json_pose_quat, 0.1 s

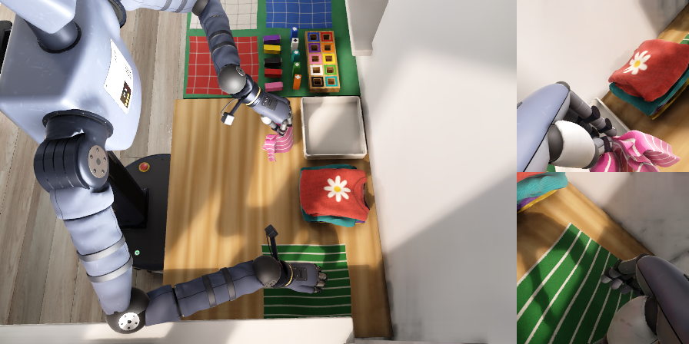R 535 -378 815, -1 0 -100, 100 0 -1, 84, tips 15 -2 125, 21 96 126, 4 96 125, -13 97 122, -28 96 107. L 489 14 934, 20 -7 -98, -92 34 -21, 0, tips 13 -43 123, 23 -54 127, 3 -44 123, -12 -47 122, -28 -49 109. Base. Camera 403 -534 1985, 2 37 -93, 100 -3 1
{"right": {"position": [0.535, -0.378, 0.815], "rotation": [0.001, -0.708, -0.707, 0.003], "gripper": 0.084, "thumb": [0.015, -0.002, 0.125], "index": [0.021, 0.096, 0.126], "middle": [0.004, 0.096, 0.125], "ring": [-0.013, 0.097, 0.122], "little": [-0.028, 0.096, 0.107]}, "left": {"position": [0.489, 0.014, 0.934], "rotation": [0.062, -0.567, 0.816, -0.089], "gripper": 0.000, "thumb": [0.013, -0.043, 0.123], "index": [0.023, -0.054, 0.127], "middle": [0.003, -0.044, 0.123], "ring": [-0.012, -0.047, 0.122], "little": [-0.028, -0.049, 0.109]}, "base": [0.000, 0.000, 0.000]}

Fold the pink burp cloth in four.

{"right": {"position": [0.534, -0.378, 0.815], "gripper": 0.083, "middle": [0.004, 0.096, 0.126], "little": [-0.028, 0.097, 0.106]}, "left": {"position": [0.497, 0.016, 0.925], "rotation": [0.079, -0.616, 0.778, -0.099], "thumb": [0.019, -0.073, 0.108], "index": [0.019, -0.030, 0.116], "middle": [0.005, -0.039, 0.120], "ring": [-0.012, -0.048, 0.122]}}
